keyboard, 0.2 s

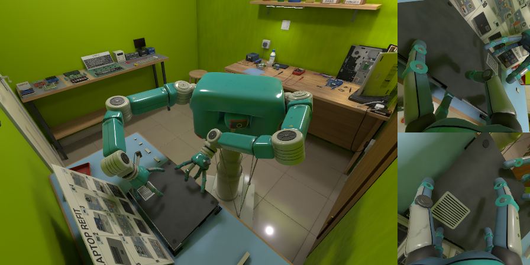R -216 648 479, 31 91 29, 69 -1 -72, 126, tips 0 -73 124, 73 0 123, 0 73 123, -72 0 123. L -61 652 500, -59 58 -55, -42 -81 -40, 22, tips 0 13 121, 83 0 118, 0 -23 122, -84 0 118. Base. Camera 1515, -2 62 78, 100 2 0

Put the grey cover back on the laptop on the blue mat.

L> d2 f5 w2 i2 l2 z17 thumb 0 2 0 index 4 0 -3 middle 0 -4 0 ring -4 0 -2
